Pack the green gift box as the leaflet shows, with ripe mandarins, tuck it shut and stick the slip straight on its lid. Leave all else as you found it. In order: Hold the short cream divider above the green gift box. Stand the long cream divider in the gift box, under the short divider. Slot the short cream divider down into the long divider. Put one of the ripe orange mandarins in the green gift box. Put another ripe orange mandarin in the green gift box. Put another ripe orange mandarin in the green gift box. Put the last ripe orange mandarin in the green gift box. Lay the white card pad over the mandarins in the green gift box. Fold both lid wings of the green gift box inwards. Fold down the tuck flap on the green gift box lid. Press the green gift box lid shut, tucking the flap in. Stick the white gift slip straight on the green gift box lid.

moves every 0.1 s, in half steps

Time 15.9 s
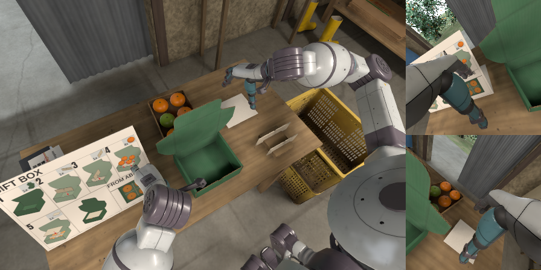C560 R544674394500600500434500575119t521486652i530630654m506630655e664660409 L473686304500600499566500425119t522514652i530370654m506370654e451691195

hold
R500496500t500503501i500497501m500496500 L500496500t500497501i500503501m500504500
R500488500t500507501i500493501m500493500 L500488500t500493501i500507501m500507500e495482498
R500486500t500510501i500490501m500490500 L500486500t500490501i500510501m500510500e494478496
Rt500510500i500490500m500490500 Lt500490500i500510500m500510500
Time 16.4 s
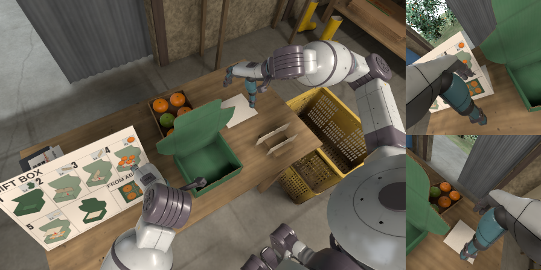C560 R544672394500600500434500575108t521494653i530621655m506623654e664659409 L473684304500600499566499425108t522506653i530379655m506377654e451688194

Rt500510500i500491500m500490500 Lt500490500i500509500m500511500
Rt500510500i500491500m500490500 Lt500490500i500509500m500511500
Rt500510500i500490500m500489500 Lt500490500i500510500m500511500
R500498500t500511500i500490500m500489500 L500498500t500489500i500510500m500510500
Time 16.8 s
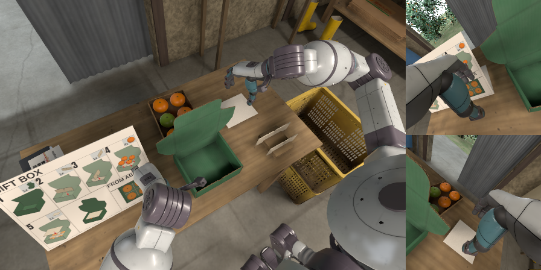C560 R544672394500600500434500575082t522507653i530609655m506609654e664659409 L473684304500600499566499425082t522493653i530391655m506391654e451688194

R500494500t500511500i500490500m500489500e499498498 L500492500t500489500i500510500m500510500e501496502
R500484500t500510500i500490500m500489500e497494499 L500484500t500489500i500510500m500510500e502492504
R502474499t500510500i500489500m500489500e496486497 L500474500t500490500i500511500m500511500e504482503
R502464499t500509500i500489500m500489500e498476496 L502466499t500491500i500511500m500511500e504474503
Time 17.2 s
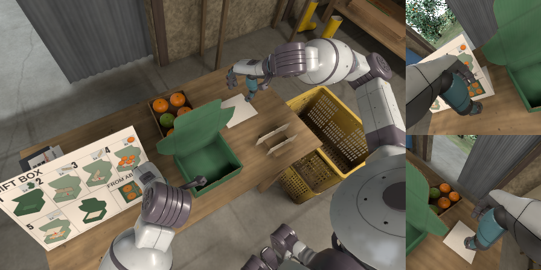C560 R544669394500600500434500576055t521520653i530595655m506595655e663658409 L473681304500600499566499425055t522480653i530405655m506405655e451686195

R500454500t500509500i500489500m500490500e497466495 L500454500t500491500i500511500m500511500e504464503
R499448498t500509500i500494500e495460496 L499448498t500491500i500506500m500507500e505460504
R499442498t500509500i500494500m500495500e495456496 L500440500501500502500t500491500i500506500m500505500e504456507
R500440500501500502500t500501499i500496499m500498499e495454496 L500442500t500499499i500504499m500501499e502454508
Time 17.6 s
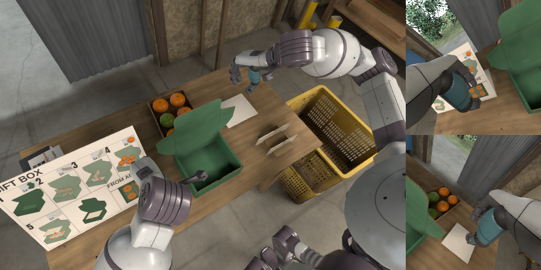C560 R544659394500600500434500575033t521531653i530585655m506585655e662650408 L473670304500600499566500425033t522469653i530415655m506416655e452678196

R500450500t501508498i500490498m500495499e498458496 L500450500t500492498i500510498m500505499e503458505
R500458500t501517495i500486496m500492498e500462496 L500458500t501484495i500514496m500508498e504462503
R500456500t500500501i500501501m500499501e498460496 L500456500t500500501i500499501m500501501e504460503
R500454500t499497501i500504501m500501500e500458496 L500456500t500503501i500496501m500499500e503458501
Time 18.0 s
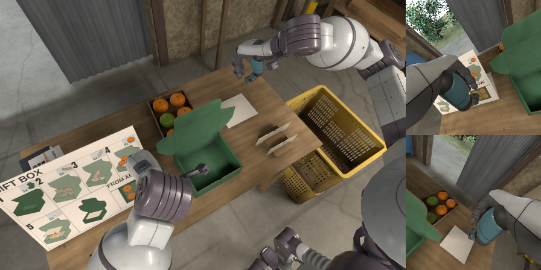C560 R544649394499600501434499575014t522542651i530574653m506578653e662642407 L473661304499600500566500425014t522458651i530426653m506422653e452670197

R500458500t499493503i500507502m500503501e500458496 L500458500t499507503i500493502m500497501e504460498
R500456500e500456496 L500456500e504458500
R500452500e500454496 L500450500e503456501
R500450500i500501500e500454496 L500452500i500499500e504456500
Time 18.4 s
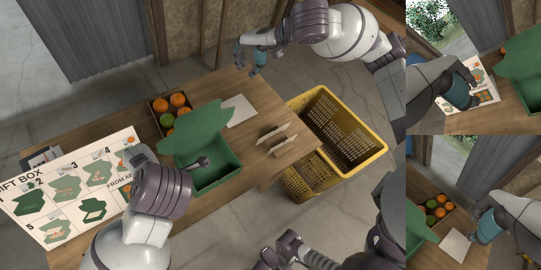C560 R544639394499600501434499575026t521535654i530580655m506581654e662633406 L473651304499600500566500425026t521466654i530420655m506419654e453661197

R500452500e502452495 L502452499e504454498
R500454500e504452494 L500454500e505456497
R502452499e504450494 L500452500e505454497
R502452499e504450494 L500452500e507452496
